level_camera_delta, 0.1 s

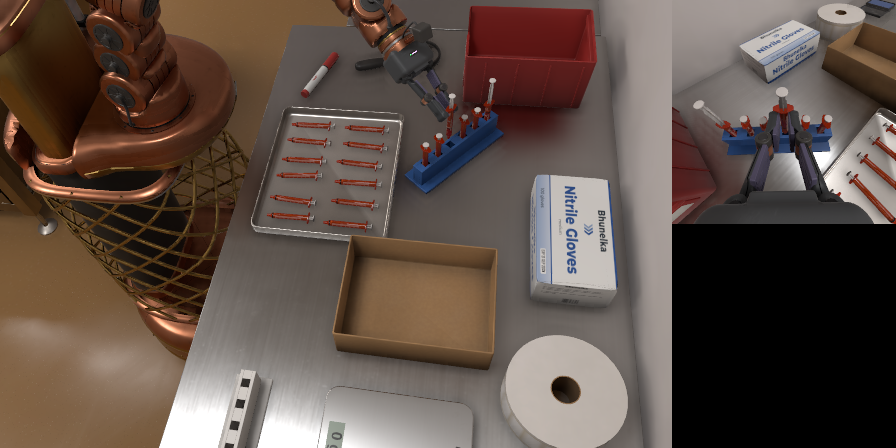R 117 810 768, 55 50 -67, -78 0 -63, 9. Camera 932, -8 83 55, 100 9 0

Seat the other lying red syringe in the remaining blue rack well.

R503500496500499500498
